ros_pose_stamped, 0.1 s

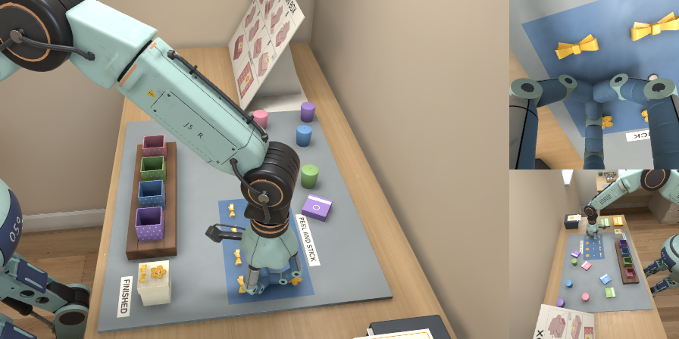R 555 -248 11, 1 -1 -100, 74 67 0, 0, tips 0 -7 131, 6 2 131, -5 3 131. Base. Camera 438 -690 673, 15 74 -66, 98 -20 1
pose: {position: {x: 0.5552, y: -0.2484, z: 0.0107}, orientation: {x: 0.407, y: 0.914, z: -0.002, w: 0.005}}
gripper: {position: 0.0000}
thumb: {thumb_x: 0.0000, thumb_y: -0.0074, thumb_z: 0.1314}
index: {index_x: 0.0062, index_y: 0.0025, index_z: 0.1308}
middle: {middle_x: -0.0051, middle_y: 0.0028, middle_z: 0.1312}
base: {forward: 0.0000, left: 0.0000, turn_left: 0.000}

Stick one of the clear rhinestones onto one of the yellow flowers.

pose: {position: {x: 0.5553, y: -0.2484, z: 0.0139}, orientation: {x: 0.407, y: 0.914, z: -0.002, w: 0.005}}
gripper: {position: 0.0002}
thumb: {thumb_x: 0.0000, thumb_y: -0.0129, thumb_z: 0.1308}
index: {index_x: 0.0102, index_y: 0.0044, index_z: 0.1298}
middle: {middle_x: -0.0092, middle_y: 0.0053, middle_z: 0.1302}
base: {forward: 0.0000, left: 0.0002, turn_left: 0.000}
